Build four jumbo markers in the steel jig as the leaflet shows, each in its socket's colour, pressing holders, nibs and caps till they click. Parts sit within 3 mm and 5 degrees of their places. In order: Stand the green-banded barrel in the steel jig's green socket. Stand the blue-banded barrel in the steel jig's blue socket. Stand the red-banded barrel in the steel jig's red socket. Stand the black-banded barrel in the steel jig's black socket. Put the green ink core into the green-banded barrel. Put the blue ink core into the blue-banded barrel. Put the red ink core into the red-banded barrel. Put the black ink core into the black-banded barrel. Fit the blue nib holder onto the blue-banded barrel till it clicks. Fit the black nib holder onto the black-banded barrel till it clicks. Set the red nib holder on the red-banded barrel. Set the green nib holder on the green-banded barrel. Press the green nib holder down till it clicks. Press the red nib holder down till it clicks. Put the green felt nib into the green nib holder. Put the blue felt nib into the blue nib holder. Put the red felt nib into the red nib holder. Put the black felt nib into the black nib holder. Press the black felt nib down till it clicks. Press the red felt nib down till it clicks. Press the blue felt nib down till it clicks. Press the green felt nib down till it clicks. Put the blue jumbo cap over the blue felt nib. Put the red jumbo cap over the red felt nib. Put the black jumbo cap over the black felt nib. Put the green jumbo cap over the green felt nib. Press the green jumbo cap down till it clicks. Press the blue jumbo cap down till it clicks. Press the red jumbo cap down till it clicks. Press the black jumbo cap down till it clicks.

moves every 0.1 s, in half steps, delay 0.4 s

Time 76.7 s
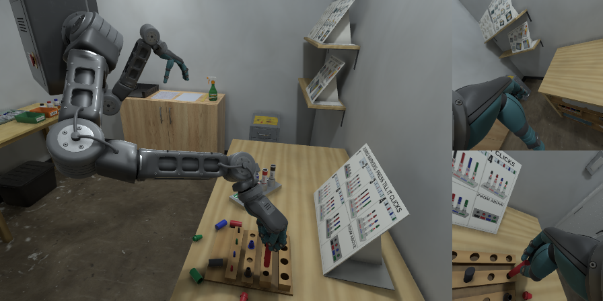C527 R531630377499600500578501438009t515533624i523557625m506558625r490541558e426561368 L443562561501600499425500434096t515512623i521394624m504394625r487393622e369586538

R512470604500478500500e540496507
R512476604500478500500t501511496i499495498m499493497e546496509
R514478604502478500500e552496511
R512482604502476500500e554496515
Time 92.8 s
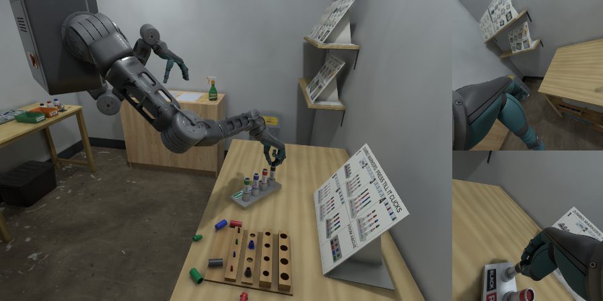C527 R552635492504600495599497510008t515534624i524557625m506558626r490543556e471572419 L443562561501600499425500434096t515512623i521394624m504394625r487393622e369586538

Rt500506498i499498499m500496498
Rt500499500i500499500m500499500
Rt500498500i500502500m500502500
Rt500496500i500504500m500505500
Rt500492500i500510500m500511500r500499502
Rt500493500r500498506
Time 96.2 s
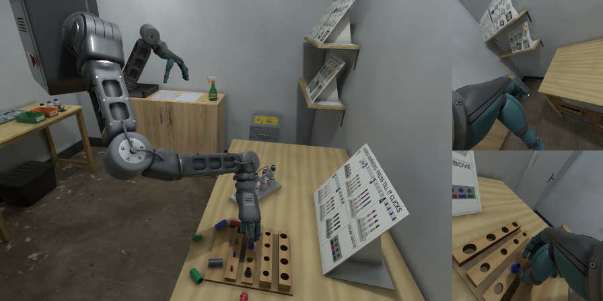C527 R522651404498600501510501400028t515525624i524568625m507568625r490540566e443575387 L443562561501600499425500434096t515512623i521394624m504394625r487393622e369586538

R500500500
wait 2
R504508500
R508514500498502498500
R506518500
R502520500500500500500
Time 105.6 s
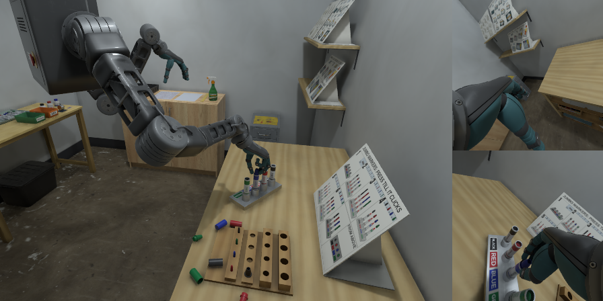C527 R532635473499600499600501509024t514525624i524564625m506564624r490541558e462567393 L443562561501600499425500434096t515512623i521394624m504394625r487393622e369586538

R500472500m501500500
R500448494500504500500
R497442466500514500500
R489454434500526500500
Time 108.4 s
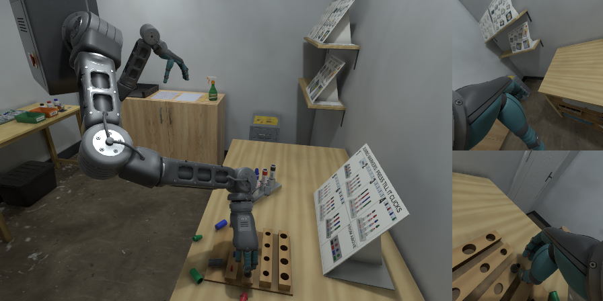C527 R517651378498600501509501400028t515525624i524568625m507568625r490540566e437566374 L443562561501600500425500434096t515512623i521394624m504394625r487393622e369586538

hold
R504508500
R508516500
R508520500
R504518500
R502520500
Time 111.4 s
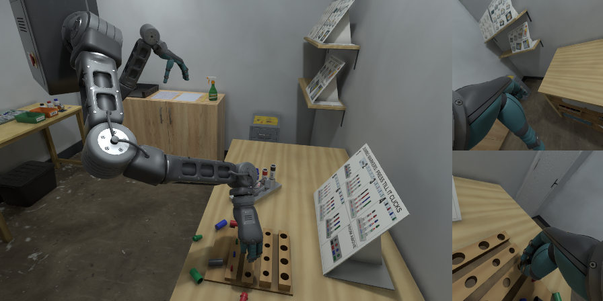C527 R521646387499600500524500403007t515535624i524556625m506558625r490541558e440564374 L443562561501600499425500434096t515512623i521394624m504394625r487393622e369586538

R532472605500448498500
R532472605500446498500
R532472607500446500500
R532474607500446500500
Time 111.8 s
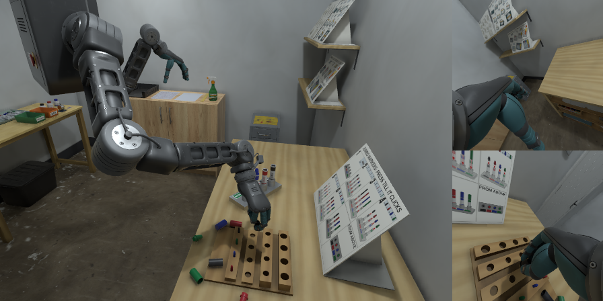C527 R528639409499600499555499416007t515536624i524557625m506558625r490542556e447563376 L443562561501600500425500434096t515512623i521394624m504394625r487393622e369586538

R534472605500444498500
R532472605500444498500
R532472605502446498500e539498531
R534472607502448498500e539500535
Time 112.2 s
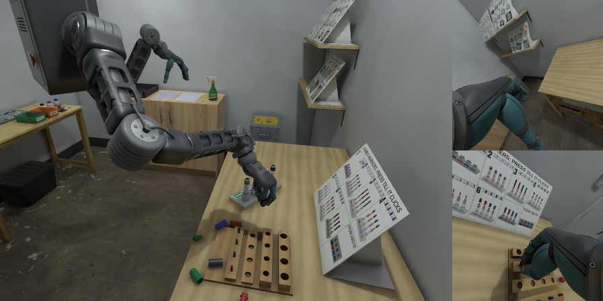C527 R534634429501600498580498440007t515536624i524557625m506558625r490542556e453561379 L443562561501600500425500434096t515512623i521394624m504394625r487393622e369586538

R534472605502450498500e537504543
R532474607502452498500e535508551
R532478607502454498500
R532486605500458498500
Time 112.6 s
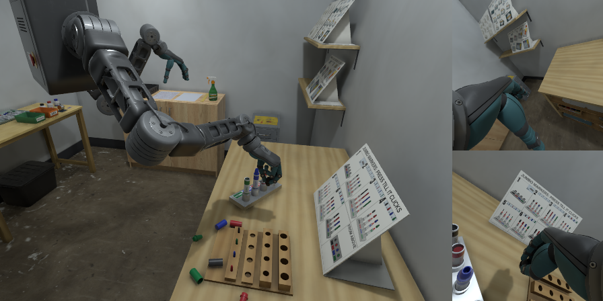C527 R542627454503600499598497480007t515536624i524557625m506558625r490542556e463561387 L443562561501600500425500434096t515512623i521394624m504394625r487393622e369586538

R530494599500464498500
R523516576502470500500
R515534550502478500500
R508540522502488500500
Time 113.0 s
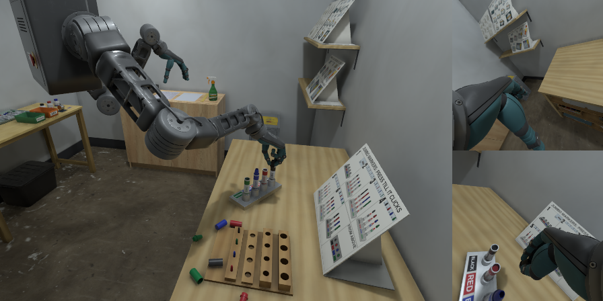C527 R547622474504600500599496511007t515536624i524557625m506558625r490542556e469563395 L443562561501600500425500434096t515512623i521394624m504394625r487393622e369586538

R502532508
R500518500500498498500
hold
hold
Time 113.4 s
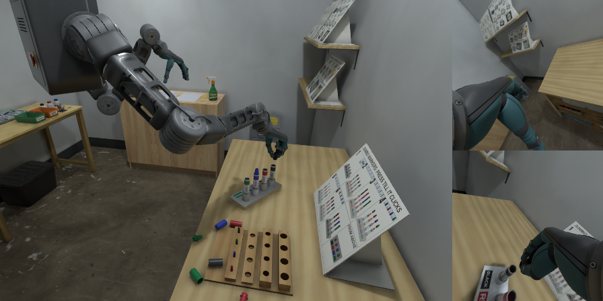C527 R553626491504600502594495534007t515536624i524557625m506558625r490542556e473566409 L443562561501600500425500434096t515512623i521394624m504394625r487393622e369586538

hold
hold
R496504500500500502500
R494508502
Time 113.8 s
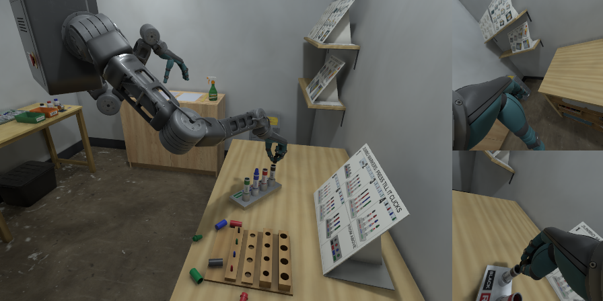C527 R553629491505600502593495535007t515536624i524557625m506558625r490542556e473567410 L443562561501600499425500434096t515512623i521394624m504394625r487393622e369586538

R494512502500500502500
R498512502
R500510500
R502510500
R500510498
R500506500
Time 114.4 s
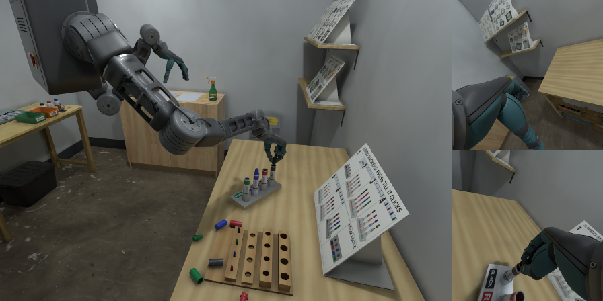C527 R552630492504600502593496535007t515536624i524557625m506558625r490542556e472568410 L443562561501600499425500434096t515512623i521394624m504394625r487393622e369586538

hold
hold
hold
hold
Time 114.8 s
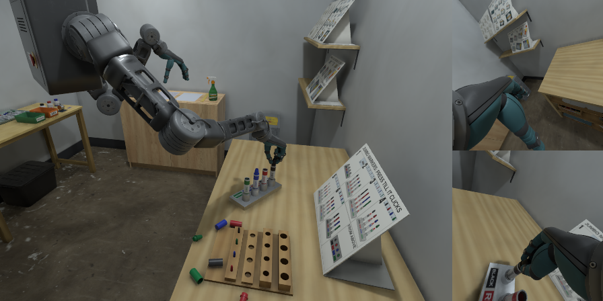C527 R552632492504600502593496535007t515536624i524557625m506558625r490542556e472568410 L443562561501600499425500434096t515512623i521394624m504394625r487393622e369586538

hold
R498506498498500504500t501514495i498492497m500493496r500501500
R498508498496500508500
R498512498496502508500
R496518498496500506500
R494524498496500504500
R492528496
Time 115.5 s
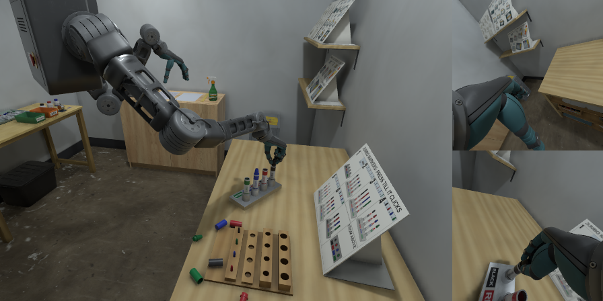C527 R552633491503600501593497535007t515536624i524557625m507558625r490543556e472568411 L443562561501600499425500434096t515512623i521394624m504394625r487393622e369586538

R488534494498500504500
R486538492
R484540492t502515495m499494499
R484538492496500504500
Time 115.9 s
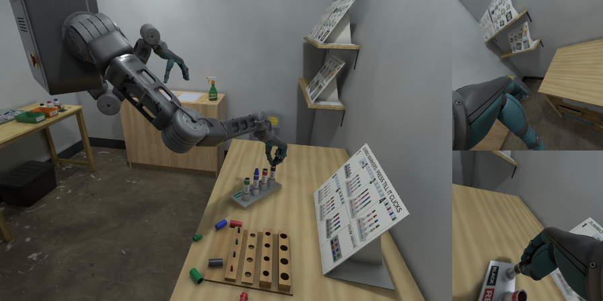C527 R553634492500600499594500535007t515535624i524556625m507558624r490543556e473568413 L443562561501600500425500434096t515512623i521394624m504394625r487393622e369586538

hold
hold
hold
R486528492
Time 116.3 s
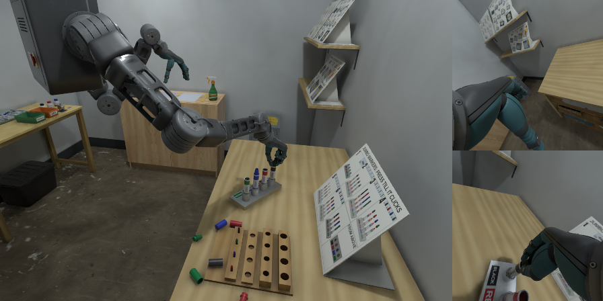C527 R553635492500600500594500535007t515534624i523555625m506557623r490543556e473568413 L443562561501600500425501434096t515512623i521394624m504394625r487393622e369586538

R488518494498500504500t502514496i499496499m500497500
R492508496500500502500t501511497i500497499m500498500
R496500498t501508498i500498499m500498500
R498500500500500500500t500502499i500498499m500499499
Rt500498500i499500500m500500499
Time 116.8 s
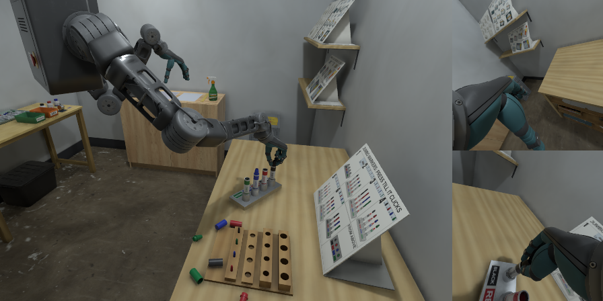C527 R553635492500600499594501535007t515534624i523555625m506557623r490543556e473569413 L443562561501600500425500434096t515512623i521394624m504394625r487393622e369586538

Rt500496500i499502500m500502500
Rt500495500i500505500m500505500
Rt500492500i500512500m500510501r500498504
Rt500495500i500512500m500512501r500499505
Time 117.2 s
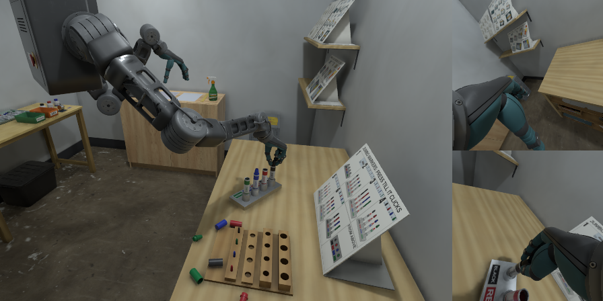C527 R552634492499600499594501535008t515534624i524556625m506558624r490543556e473568413 L443562561501600499425500434096t515512623i521394624m504394625r487393622e369586538

Ri500507500m500508501r500499505
R500498500i500501500m500502501r500499505
R500490500m500498501r500499504
R500478500r500499503
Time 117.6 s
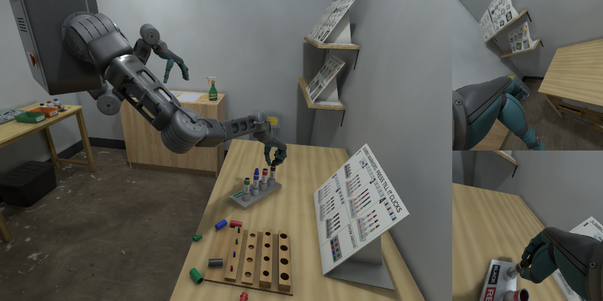C527 R552634492499600499594501535020t515528624i524562625m506563624r490543557e473568413 L443562561501600499425500434096t515512623i521394624m504394625r487393622e369586538

R500464500r500499502
R500454500
R502460500
R502472500
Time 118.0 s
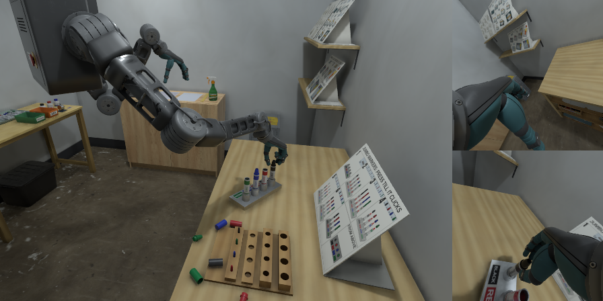C527 R552633492499600499594501535029t515525624i523568625m506570625r490541564e473568412 L443562561501600499425500434096t515512623i521394624m504394625r487393622e369586538

R500488500
hold
hold
hold
